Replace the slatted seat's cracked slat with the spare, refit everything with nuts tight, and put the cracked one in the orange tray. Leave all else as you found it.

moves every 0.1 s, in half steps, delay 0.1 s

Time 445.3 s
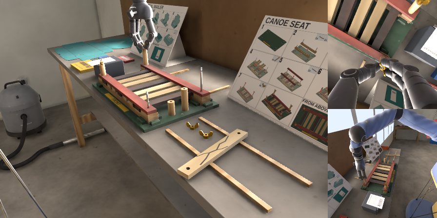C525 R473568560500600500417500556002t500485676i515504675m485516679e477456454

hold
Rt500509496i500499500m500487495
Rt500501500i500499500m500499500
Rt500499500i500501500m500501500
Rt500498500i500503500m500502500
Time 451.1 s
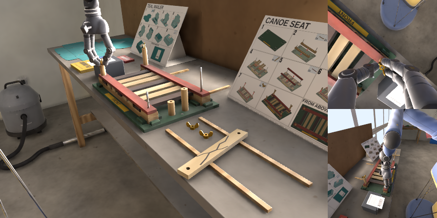C525 R429575535500600499408500540011t500479676i515508677m485519679e477448447

Rt500488500i500519501m500511499
Rt500488500i500521501m500512499
R497494501t500493500
R497474501
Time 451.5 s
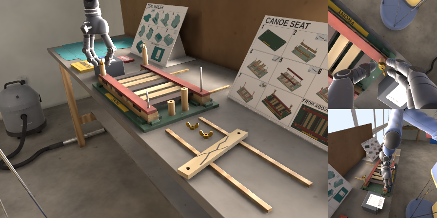C525 R429575535500600499408500540038t500467677i515527678m485529678e477448447

R498452499
R505444493500494500500
R513452484500484500500
R533472469500468500500e507472453
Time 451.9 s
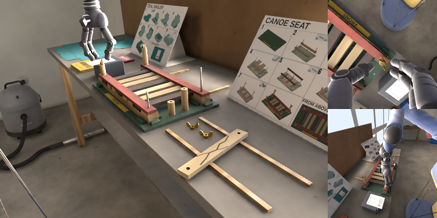C525 R430568535500600500408500539043t500467676i515532678m485532678e476444444

R551490452500454500500e515478439
R570500434500438500500e525482422
R581502424500426500500e528484410
R586502417500420500500e523482406
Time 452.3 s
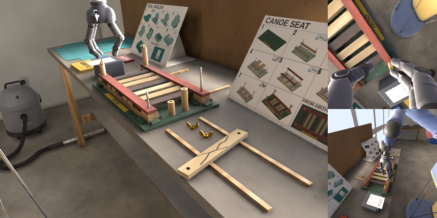C525 R440564525500600500400500508043t500467676i515532678m485532678e479438431

R586502417500418500500e519484406
R583500418500420500500e516486407
R582500420500422500500e512488412
R582500420498422499500
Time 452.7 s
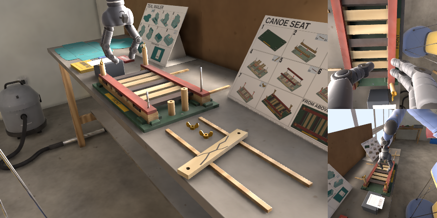C525 R458565508500600500412500452043t500467676i515532678m485532678e483434411

R582500420498422499500
R582500422500422500500e504494419
R581500424500424500500e500492424
R581500424501424498500e497492427
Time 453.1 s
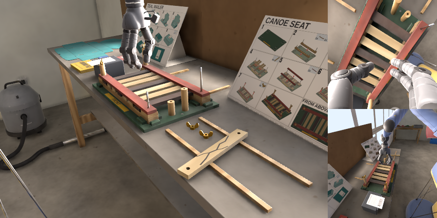C525 R478566489499600500457500410043t500467676i515532678m485532678e484432388

R581500424501424498500e496494429
R582500422501424498500e495496435
R582500422498424499500e495498441
R574502430498428499500e500506445
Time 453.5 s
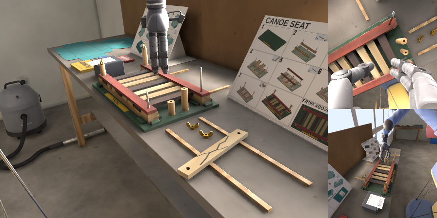C525 R496567473499600500510500401043t500467676i515532678m485532678e483430374

R560506441499440497500e515532445
R542512457501456498500e529554447
R524526475500476500500e537566466
R511532490498488499500e533560484
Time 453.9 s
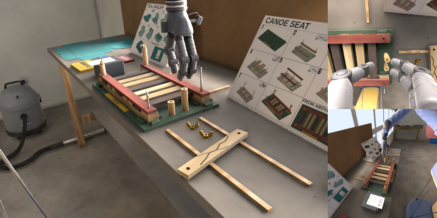C525 R507568462500600500545500411043t500467676i515532678m485532678e485436365

R501522498e519538495
hold
hold
hold
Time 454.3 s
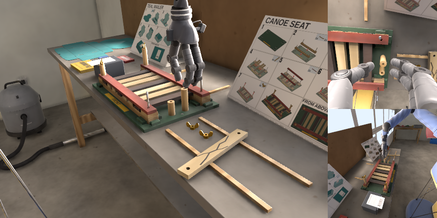C525 R509573460500600499550500413043t500467676i515532678m485532678e489443362

hold
hold
hold
hold
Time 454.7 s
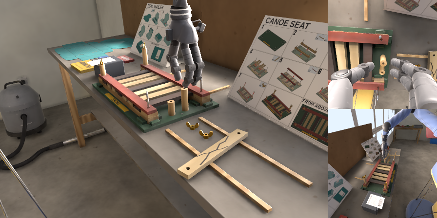C525 R509573460500600499550500413043t500467676i515532678m485532678e489443363

R494510499t500505500i500494500m500494500e515528491
R494526498e527556483
R495536496t500505500i500494500m500494500e533572484
R496534498t500505500i500494500m500494500e528564486
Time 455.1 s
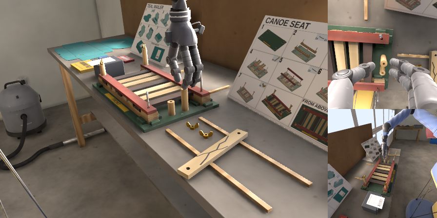C525 R509577460500600500550500413034t500471676i515527678m485528678e493452360

R496530500t500505500i500494500m500494500e520546493
R495526502t500505500i500494500m500494500
R497514503501500498500t500505500i500494500m500494500
R497504501t500505500i500494500m500494500
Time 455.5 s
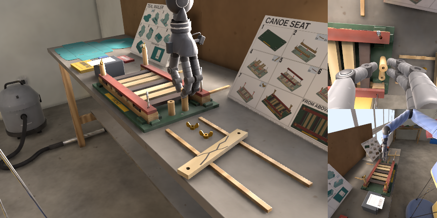C525 R509583460500600499550500413021t500477676i515520678m485521678e496458360

Rt500504500i500494500m500494500
Rt500504500i500494499m500494499
Rt500505500i500494499m500494499
Rt500501500i500499500m500499500
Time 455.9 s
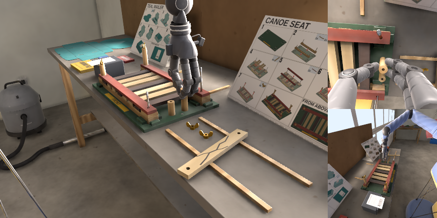C525 R509584460500600500550500413011t500481677i515514678m485515678e496458360

Rt500507497i500494498m500495498
Rt500514493i500489495m500489495
Rt500519491i500484493m500485493
Rm500486494
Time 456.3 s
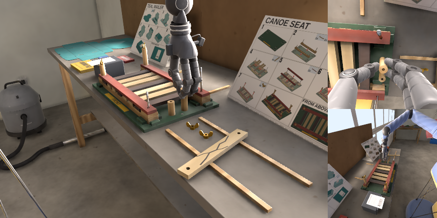C525 R509584460500600500550500413008t500483676i515513678m485513678e496458360

hold
R497492501
R497474501
R497452501
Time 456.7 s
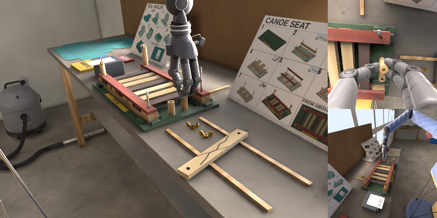C525 R509583460500600500550500413007t500484676i515513678m485513677e496457359

R497436501
R497430501e484468491
R497432501e483466495
R499430502e477456499
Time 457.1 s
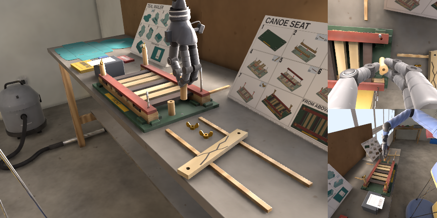C525 R509570460500600500550500413007t500484676i515513678m485513677e492450357

R497432501e477456499
R498430504e479462498
R501436507e485472504
R505442513e489476510
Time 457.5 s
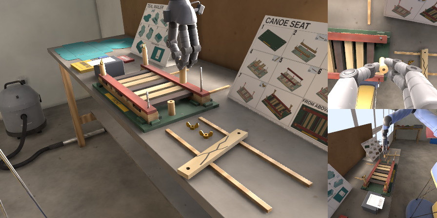C525 R509556460500600500550500413007t500484676i515513678m485513677e487441357

R511460524
R514476532
R510490522
hold
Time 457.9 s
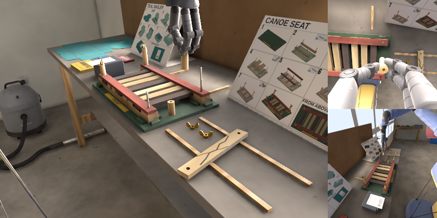C525 R511549465500600500550500413007t500484676i515513678m485513677e487438362

R498496499
hold
hold
hold
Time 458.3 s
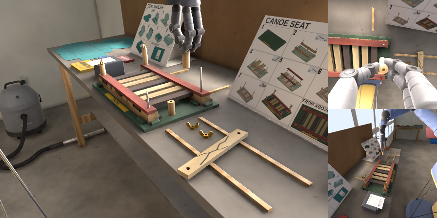C525 R512549465500600500550500413007t500484676i515513678m485513677e486438362

hold
hold
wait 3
R518500514498500499500
R538500527497500497500
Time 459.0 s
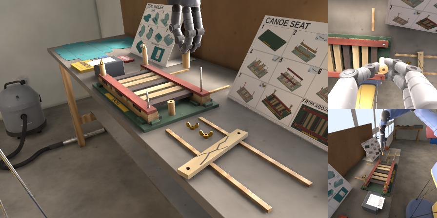C525 R513549466500600500550500413007t500484676i515513678m485513677e487438363

R548502534495500496500
R546502531495500496500
R530504522495500496500
R513506510498500495500e502500525
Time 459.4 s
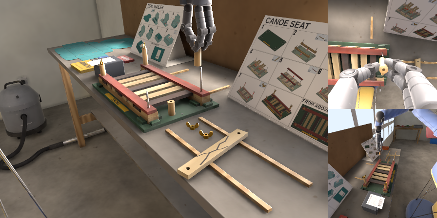C525 R523550472502600496549496413007t500484676i515513678m485513677e488439374

R501510503
R497512501
R496514500
R497514501
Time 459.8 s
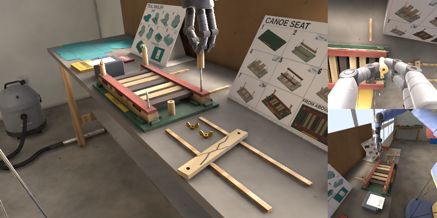C525 R523553472504600496550495413007t500484676i515513678m485513677e489439375

hold
hold
hold
hold
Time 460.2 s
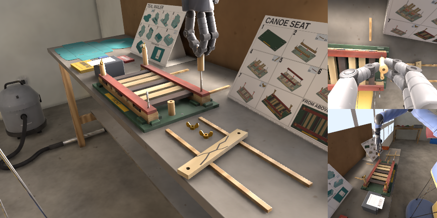C525 R523555472504600496550495413007t500484676i515513678m485513677e489440375

hold
R497518501
R496540500
R496554500
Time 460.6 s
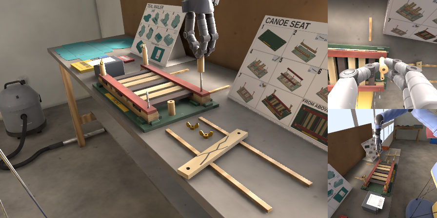C525 R523559472504600496550495413007t500484676i515513678m485513677e490442375

R497552501
R497550501
R496542500
R496534500e509520508
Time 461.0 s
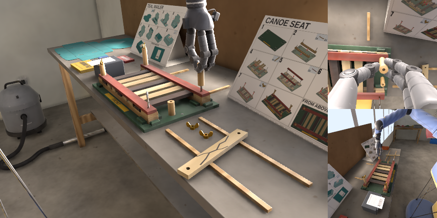C525 R523570472504600496550495413007t500484676i515513678m485513677e494448376

R496524500
hold
hold
R497500501t500516493i500484493
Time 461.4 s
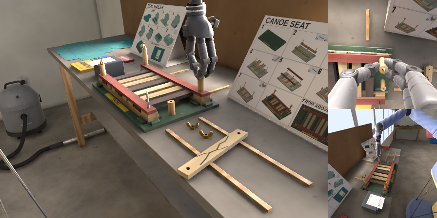C525 R523573472504600496550495413007t500484675i515513678m485513677e494449377

R497500501
Rt500512495i500488495m500490496
Rt500504499i500496499m500496499
Rt500499500i500501500m500501500
Rt500498500i500502500m500502500
Rt500497500i500503500m500503500
Rt500496500i500504500m500504500
Rt500487500i500515500m500515500
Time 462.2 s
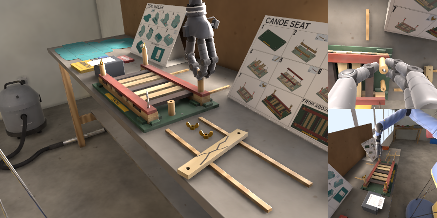C525 R523574472504600496550495413014t500480676i515517678m485517678e494449377

Rt500487500i500516499m500516500
R497492501i500512499m500512500
R497472501i500505500
R498448499
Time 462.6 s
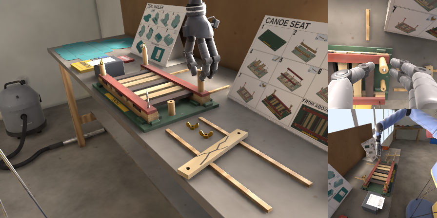C525 R523573472504600496550495413041t500467676i515531677m485531678e494449377

R494438498501508503500
R491444496501522503500
R486464492502546501500t500500501
R480482485502570501500e503510477
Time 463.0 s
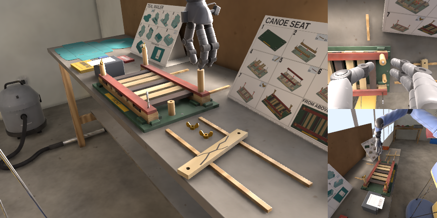C525 R522561471502600497535496406043t500467676i515532678m485532678e492445373

R476494481502588501500e507520473
R471498481500594500500e508524471
R472500479500594500500e510528467
R471502481502596501500e509528465
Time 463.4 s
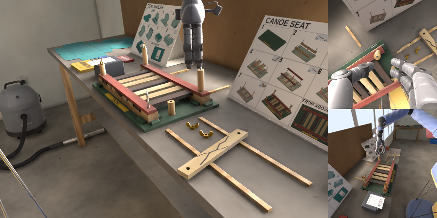C525 R518561467500600498479498402043t500467677i515532678m485532678e493448368

R472504479502594501500
R470510478501594498500
R471512481501594498500e508530471
R471516481500594500500e507528473
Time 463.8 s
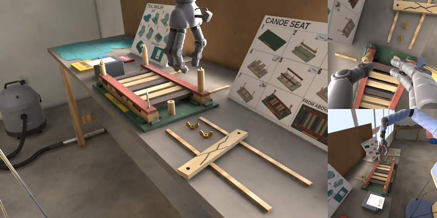C525 R512563463500600499422500437043t500467677i515532678m485532678e494453360

R471518481500594500500e507530475
R471520481500594500500e507532475
R471520481498594499500e508530477
R474520480498594499500e508530477
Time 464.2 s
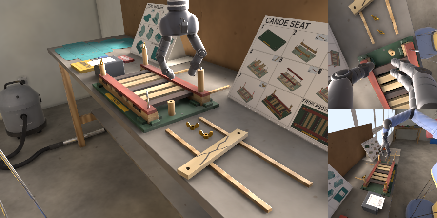C525 R506568458500600500400500509043t500467677i515532678m485532678e495460353

R471520481500592500500e506530476
R471520481500592500500e504528476
R473522482500588500500e496502483
R475524483500582500500e486472496
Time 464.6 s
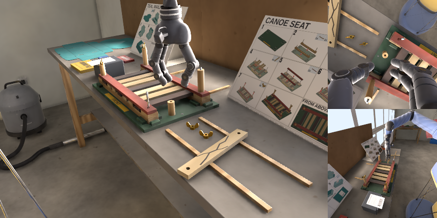C525 R502573454500600500422500562043t500467677i515532678m485532678e496464350

R481528488498558499500e489470500
R488536493500534500500e500502504
R494530498500514500500e507518499
R498514499e504514495
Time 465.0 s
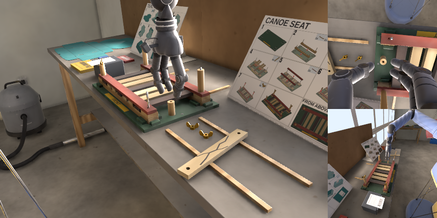C525 R499580452500600500450500587043t500467677i515532678m485532678e495460350

hold
R496496500500500500500
hold
hold
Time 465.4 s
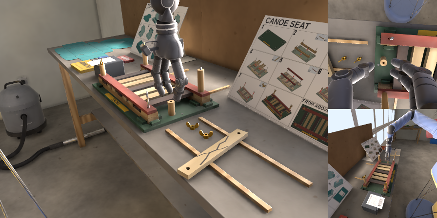C525 R499581452500600500450500587043t500467677i515532678m485532678e495461350

hold
R497512501t500506500i500495500m500495500
R497526501
R497534501t500506500i500495500
R499532502t500506500i500495500m500495500
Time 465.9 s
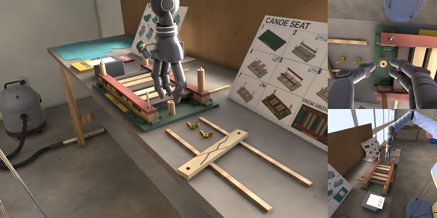C525 R498584452500600500450500587035t500471677i515529678m485529678e496462351

R497530501t500506500i500495500
R496526500t500506500i500495500m500495500e506514501
R497514501t500506500i500495500m500495500
Rt500506500i500495500m500495500
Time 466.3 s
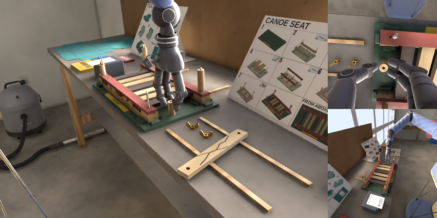C525 R499591452500600500450500587021t500479677i515522678m485523678e497466352

Rt500506500i500495500m500495500
Rt500506500i500495500m500495500
Rt500506500i500495500m500495500
Rt500504498i500498499m500498499
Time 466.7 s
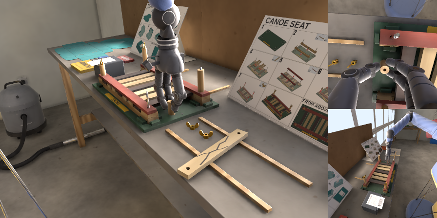C525 R499591452500600500450500587010t500485677i515518678m485518678e497466352

Rt500511495i500492497m500493497
Rt500517491i500487494m500488495
Rt500519491i500485494m500485494
Ri500485494
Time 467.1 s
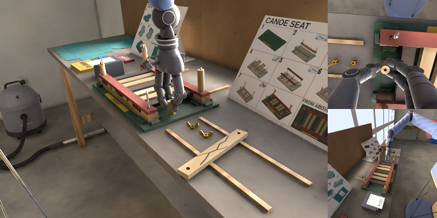C525 R499591452500600500450500587007t500487676i515517678m485517678e497466352

hold
R496494500i500485494
R497474501
R497452501
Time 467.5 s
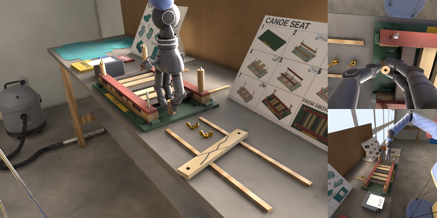C525 R499590452500600500450500587007t500488676i515517678m485517678e497465352

R497438501
R497434501e486470487
R497432501e485468489
R497432501e484468487
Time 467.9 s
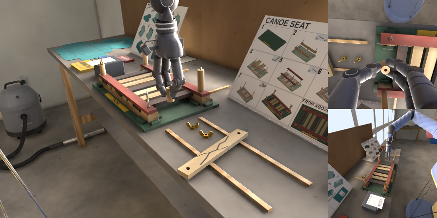C525 R499577452500600500450500587007t500488676i515517678m485517678e494459349

R493438501e485474489
R485444500e486476492
R472458499
R464476498
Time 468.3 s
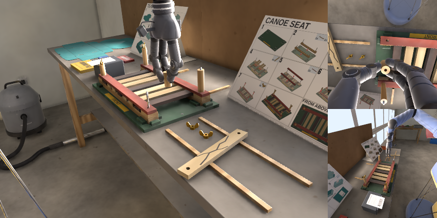C525 R496566452500600500450500587007t500488676i515517678m485517678e491453348

R475490498
R489496500
hold
hold
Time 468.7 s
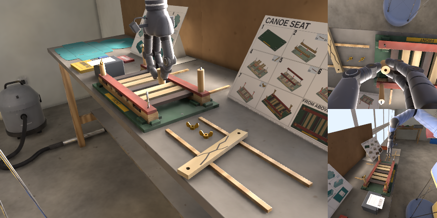C525 R493565452500600500450500587007t500488676i515517678m485517678e490452347

hold
hold
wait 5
R477498488502500501500
R456498475504500502500
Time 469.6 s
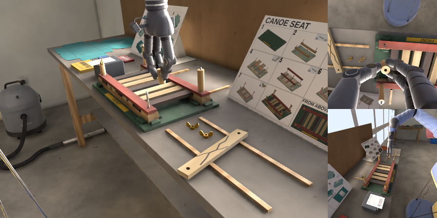C525 R492565451500600500450500587007t500488676i515517678m485517678e490453346

R447496466506500502500e488512447
R450498470506500502500
R464502482505500504500
R482508492503500503500
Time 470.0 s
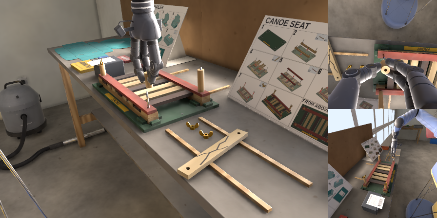C525 R483565445499600504450496586007t500488676i515517678m485517678e488454338

R494512499
R497514501502500501500
R497514501
R496512498
